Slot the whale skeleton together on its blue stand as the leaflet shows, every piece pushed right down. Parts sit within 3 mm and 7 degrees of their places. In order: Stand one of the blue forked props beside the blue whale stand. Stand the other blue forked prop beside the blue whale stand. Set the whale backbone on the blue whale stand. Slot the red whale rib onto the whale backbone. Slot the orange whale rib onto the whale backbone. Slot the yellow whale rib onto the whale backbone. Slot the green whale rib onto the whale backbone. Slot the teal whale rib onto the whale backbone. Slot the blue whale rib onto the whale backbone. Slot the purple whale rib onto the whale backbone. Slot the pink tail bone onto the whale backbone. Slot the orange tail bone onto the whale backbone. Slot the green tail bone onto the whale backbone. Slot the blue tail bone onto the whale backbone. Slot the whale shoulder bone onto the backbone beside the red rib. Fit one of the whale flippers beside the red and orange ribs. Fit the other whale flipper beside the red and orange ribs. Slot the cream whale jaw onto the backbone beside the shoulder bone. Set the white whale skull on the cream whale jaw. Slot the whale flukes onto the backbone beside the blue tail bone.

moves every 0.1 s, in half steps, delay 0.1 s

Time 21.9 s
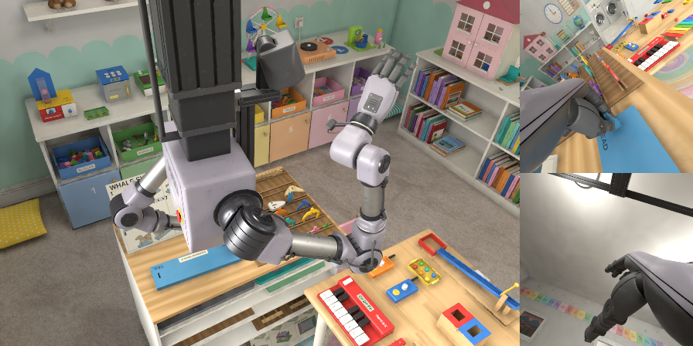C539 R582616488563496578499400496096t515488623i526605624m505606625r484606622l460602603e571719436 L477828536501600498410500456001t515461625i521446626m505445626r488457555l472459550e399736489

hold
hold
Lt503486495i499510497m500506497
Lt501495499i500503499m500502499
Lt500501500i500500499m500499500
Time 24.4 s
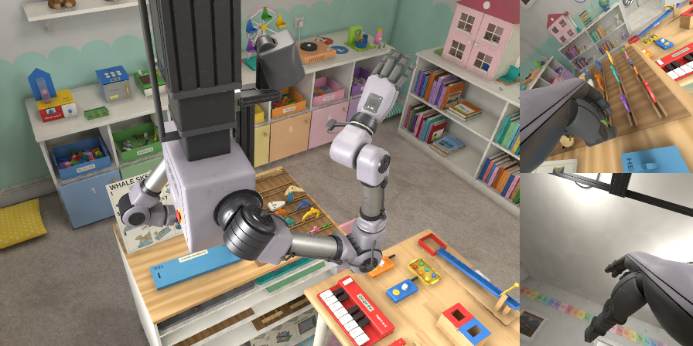C539 R582616488563496578499400496096t515488623i526605624m505606625r484606622l460602603e571719436 L489816553502600496427499432020t515471624i522435625m505436625r489460566l473462560e403744498

L554500564501462502500
L556500562501462502500
L555500560501462502500
L553500559503464503500
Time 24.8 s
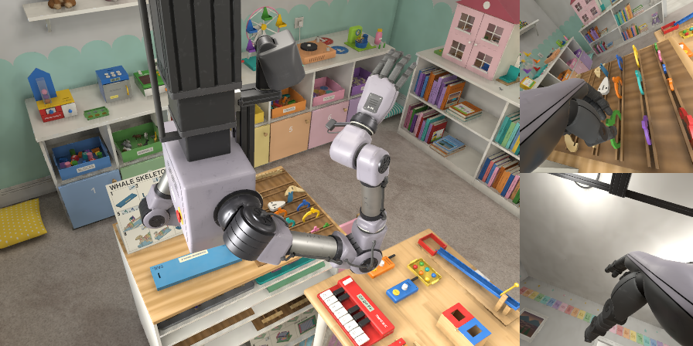C539 R582616488563496578499400496096t515488623i526605624m505606625r484606622l460602603e571719436 L501816566502600496449498414020t515471624i522435625m505436625r489460566l473462560e417755507

L553500559503464503500
L553500559503464501500
L553502559503462501500
L552502557501462502500
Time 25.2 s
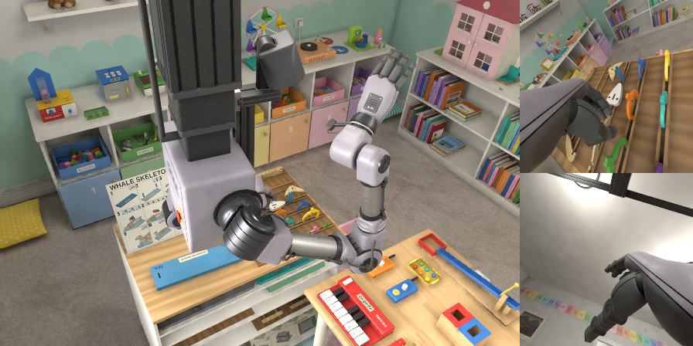C539 R582616488563496578499400496096t515488623i526605624m505606625r484606622l460602603e571719436 L513816579502600498475498403020t515471624i522435625m505436625r489460566l473462560e434763516

L552502557501464502500
L553500559503464501500
L551500559503462501500
L551500559501462502500
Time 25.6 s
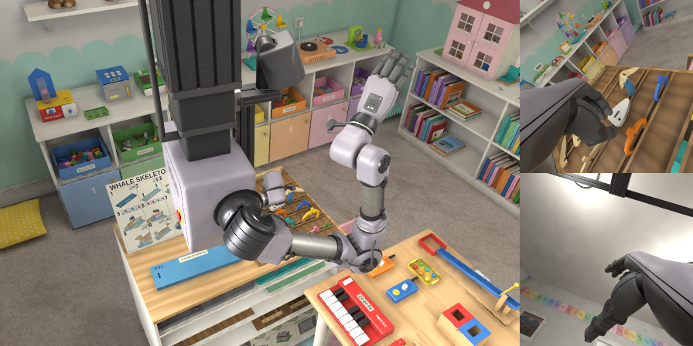C539 R582616488563496578499400496096t515488623i526605624m505606625r484606622l460602603e571719436 L524816592502600499503499400020t515471624i522435625m505436625r489460566l473462560e453765526

L550500557501464502500
L549502555503464501500
L546502550503468501500
L537500543501472502500
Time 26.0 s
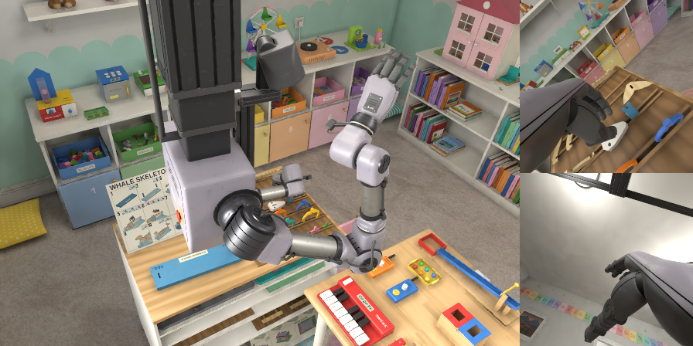C539 R582616488563496578499400496096t515488623i526605624m505606625r484606622l460602603e571719436 L535817605501600500531499405020t515471624i522435625m505436625r489460566l473462560e474762536

L524510528501482502500
L513520515500492500500
L503516503500496500500
hold
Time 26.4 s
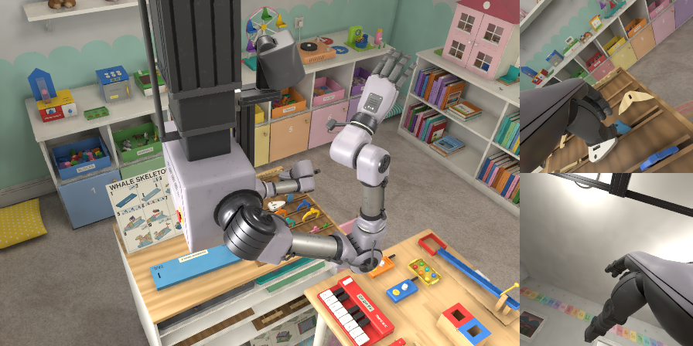C539 R582616489563496578499400496096t515488623i526605624m505606625r484606622l460602603e571719436 L541819612500600500545500411020t515471624i522435625m505436625r489460566l473462560e486757542

L502500499
hold
L499502498
L500512500
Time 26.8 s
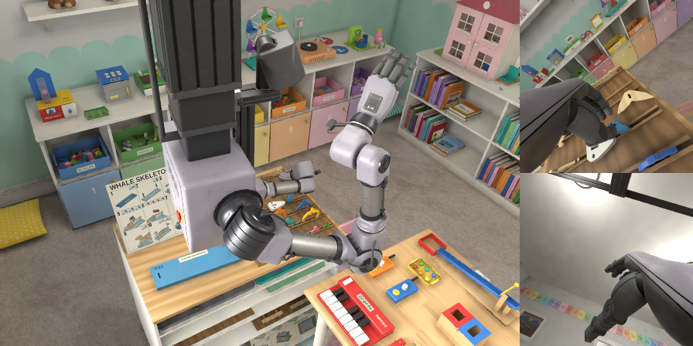C539 R582616488563496578499400496096t515488623i526605624m505606625r484606622l460602603e571719436 L541820612500600500546500411020t515471624i522435625m505436625r489460566l473462560e487757542

L501524497499502498500
L503530497
L501532497
L502528499
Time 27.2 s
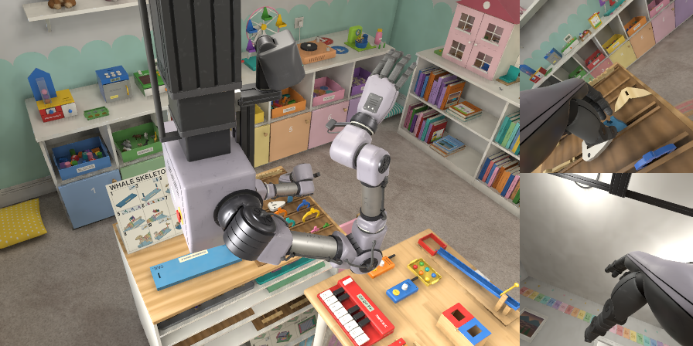C539 R582616488563496578499400496096t515488623i526605624m505606625r484606622l460602603e571719436 L541824611501600500545499411020t515471624i522435625m505436625r489460566l473462560e488756542

L502522499
L500514500
hold
hold
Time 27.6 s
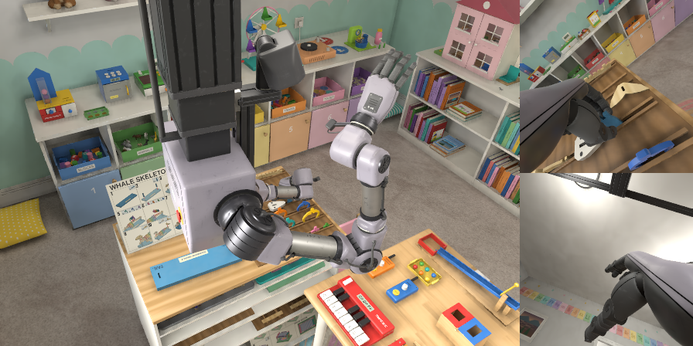C539 R582616488563496578499400496096t515488623i526605624m505606625r484606622l460602603e571719436 L542829611501600500545499411020t515471624i522435625m505436625r489460566l473462560e490755542

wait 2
Lt500499500i500502500m500502500
L501498502t500495500i500505500m500505500
Lm500505500
Lt500496500i499505500m500505500
